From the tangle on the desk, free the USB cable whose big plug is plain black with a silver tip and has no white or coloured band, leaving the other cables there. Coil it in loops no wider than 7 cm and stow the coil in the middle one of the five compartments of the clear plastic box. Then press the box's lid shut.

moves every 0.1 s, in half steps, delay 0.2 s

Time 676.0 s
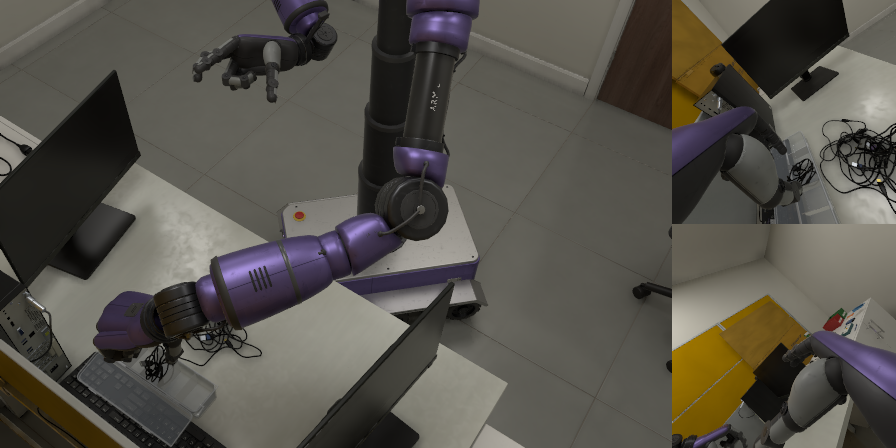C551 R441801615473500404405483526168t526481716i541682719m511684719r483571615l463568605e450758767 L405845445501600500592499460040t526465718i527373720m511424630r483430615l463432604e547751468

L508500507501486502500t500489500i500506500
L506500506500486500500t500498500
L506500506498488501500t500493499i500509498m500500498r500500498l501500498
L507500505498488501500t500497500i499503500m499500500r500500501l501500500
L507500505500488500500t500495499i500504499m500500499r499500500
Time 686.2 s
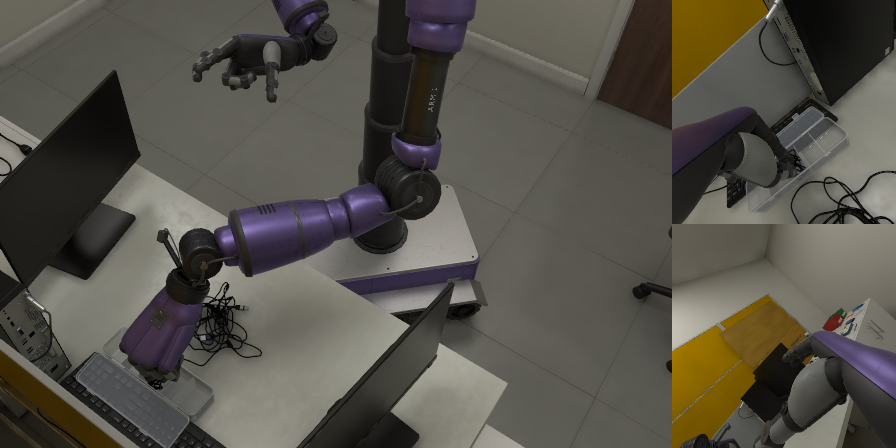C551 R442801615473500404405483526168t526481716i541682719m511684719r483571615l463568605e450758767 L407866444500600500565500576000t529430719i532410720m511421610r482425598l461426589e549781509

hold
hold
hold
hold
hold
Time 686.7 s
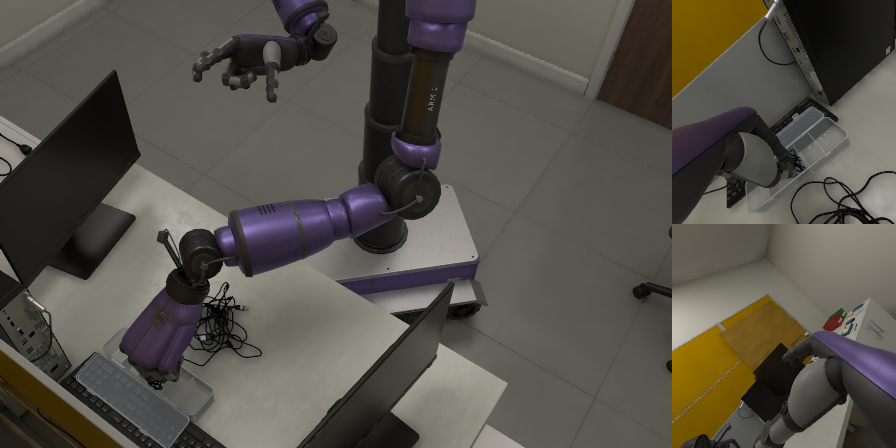C551 R441801615473500404405483526168t526481716i541682719m511684719r483571615l463568605e450758767 L407866444500600500564500576000t529430719i532410720m511421610r482425598l461426589e549781509

hold
hold
hold
hold
hold
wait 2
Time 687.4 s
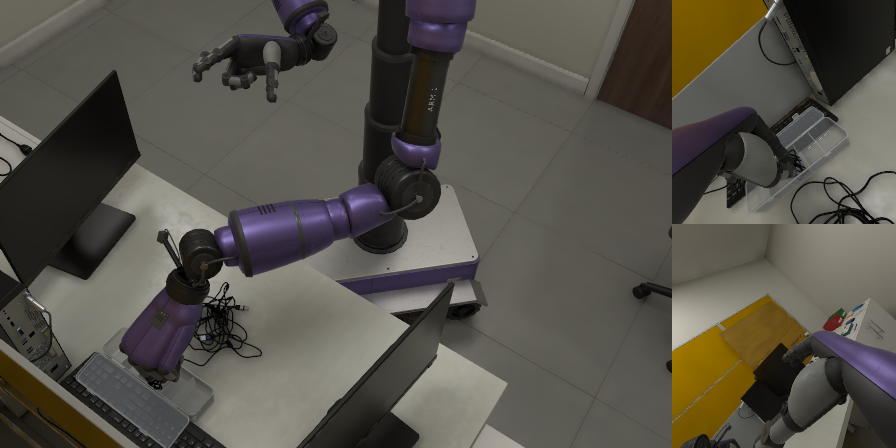C551 R441801615473500404405483526168t526481716i541682719m511684719r483571615l463568605e450758767 L407866444500600500565500576000t529430719i532410720m511421610r482425598l461426589e549781509

hold
hold
hold
hold
hold
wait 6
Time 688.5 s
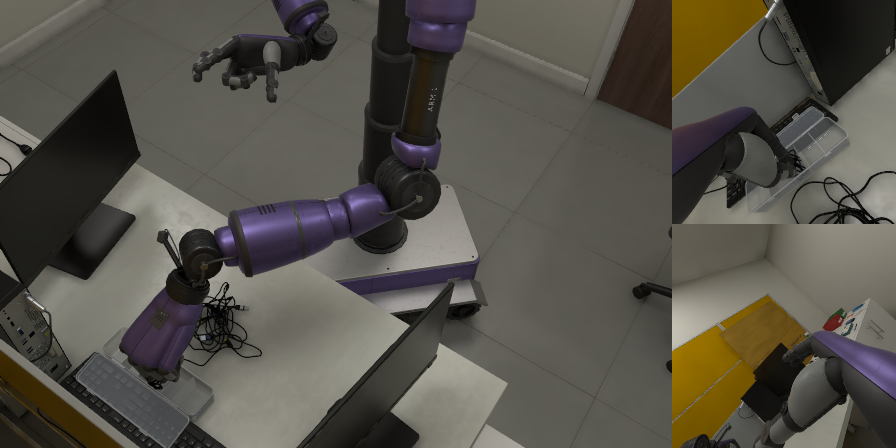C551 R441801615473500404405483526168t526481716i541682719m511684719r483571615l463568605e450758767 L407866444500600500565500576000t529430719i532410720m511421610r482425598l461426589e549781509

hold
hold
hold
hold
hold
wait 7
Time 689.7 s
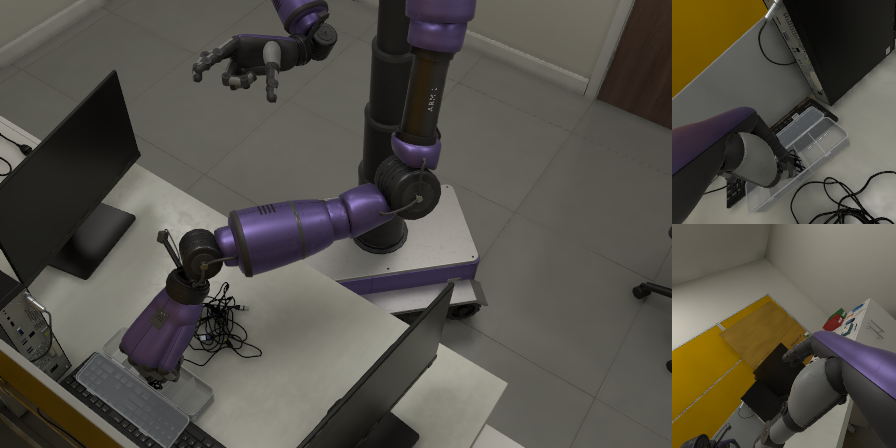C551 R441801615473500404405483526168t526481716i541682719m511684719r483571615l463568605e450758767 L407866444500600500565500576000t529430719i532410720m511421610r482425598l461426589e549781509

hold
hold
hold
hold
hold
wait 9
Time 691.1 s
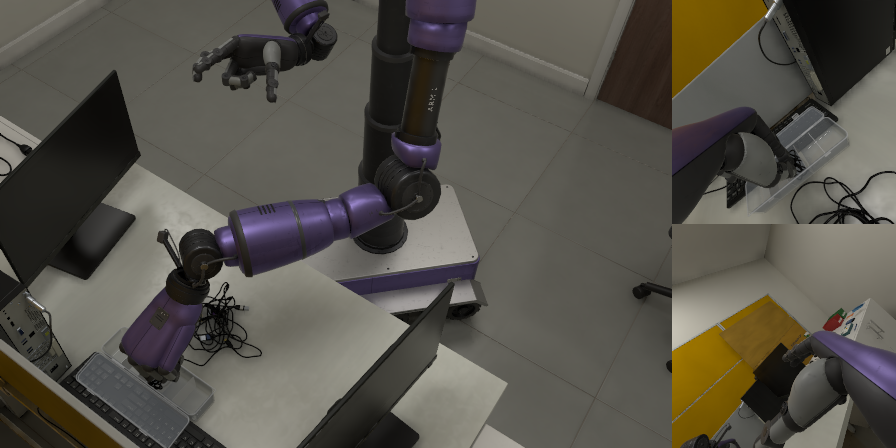C551 R441801615473500404405483526168t526481716i541682719m511684719r483571615l463568605e450758767 L407866444500600500565500576000t529430719i532410720m511421610r482425598l461426589e549781509

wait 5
L502506499
L499510498
L499514498
L498512497
L498510497
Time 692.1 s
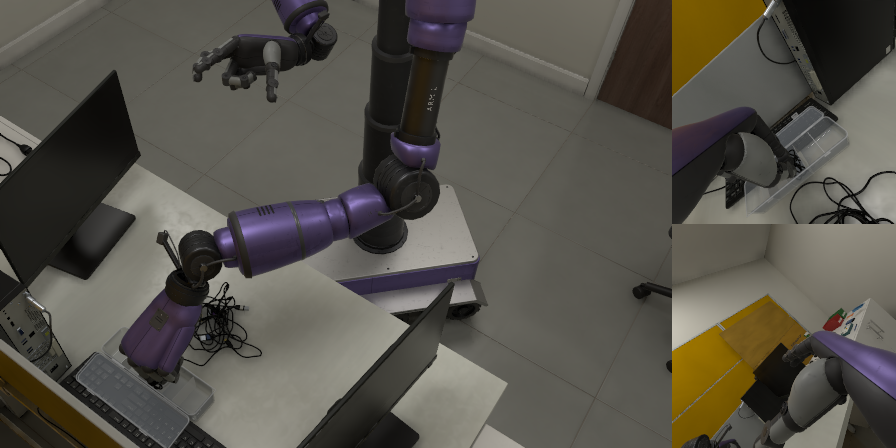C551 R441801615473500404405483526168t526481716i541682719m511684719r483571615l463568605e450758767 L407868444500600500565500576000t529431719i532410720m511421610r482425598l461426589e548781509

L499512498
L499512498
L499512498
L500510500
hold
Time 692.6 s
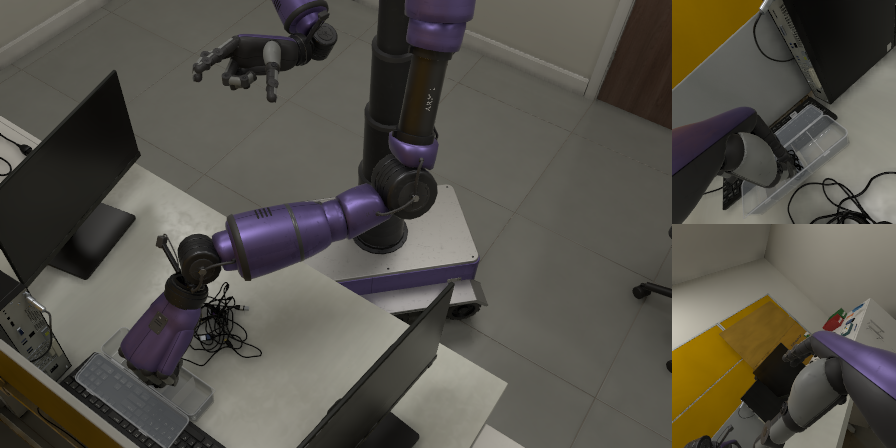C551 R442801615473500404405483526168t526481716i541682719m511684719r483571615l463568605e450758767 L406870444500600500565500576000t529431719i532411720m511421610r482425598l461426589e547781509

hold
hold
L503502501t501472490i502524490m500500502r500500501l501501501
L503500501t499486494i500510495m500502509r500504505l502503506
L502496499t498502498i498495499m500502515r500501509l502504511
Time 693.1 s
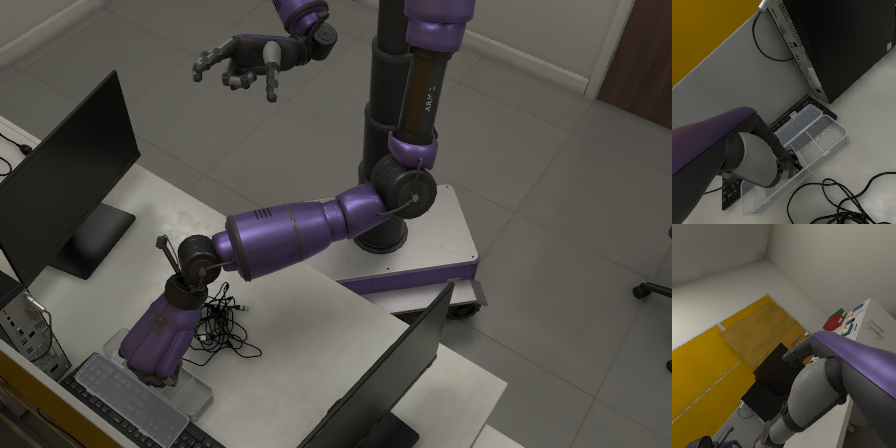C551 R441801615473500404405483526168t526481716i541682719m511684719r483571615l463568605e450758767 L406870444500600500565500576000t529430719i533410720m511422611r482425599l461427590e547781510

L502496499t498508499i497487501m499499513r500502510l501504512
L502494499t498509500i497486501m500500511r500501506
L502492499t499509501i497487501r500500503l501501504
L503486498t499510502i496486501r500500504l501500502
L503482498t499510502i495486502
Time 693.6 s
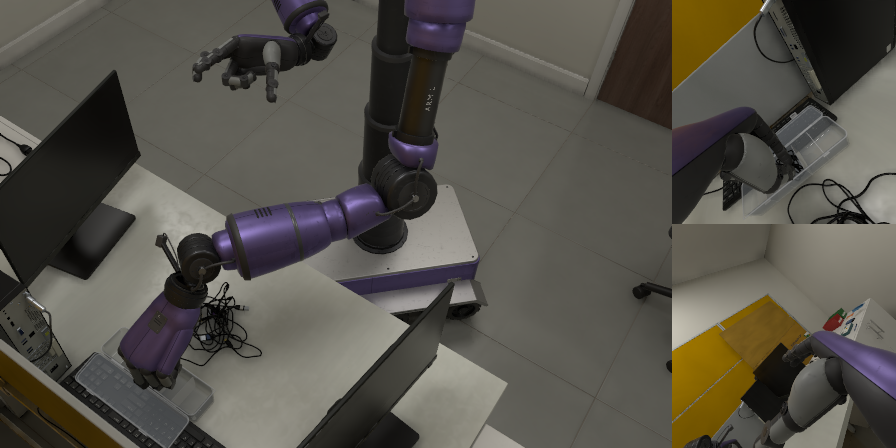C551 R441801615473500404405483526168t526481716i541682719m511684719r483571615l463568605e450758767 L406868444500600500565500576000t526434716i529404718m511424629r482428610l463432603e547781509

L502482499t499510502i496487502r500500503
L503482501t500502501i498495501r500501502
L503482501t501495499i500503499m500500496r500501498l501499497e471490489
L503480501t502487497i502511498m500501494r500500495l501499495
L502478499t502484495i502515496
